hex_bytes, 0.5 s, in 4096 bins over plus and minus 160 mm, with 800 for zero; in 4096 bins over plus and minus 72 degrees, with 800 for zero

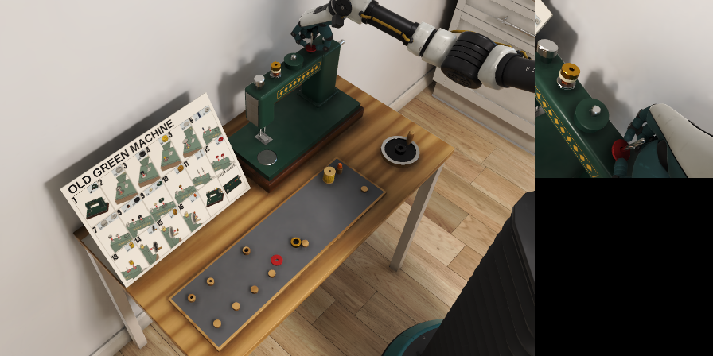R 120 960 1170, -2 100 -2, -91 -1 41, 14, tips 17 26 106, 17 66 109, 6 44 67, -10 41 60, -22 41 54. Base. Camera 1222, 0 80 61, 100 0 0

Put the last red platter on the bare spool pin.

80D80665E800800800C337F37D18047F384E7F48007FE8558017F383C7FC7FF825800800800
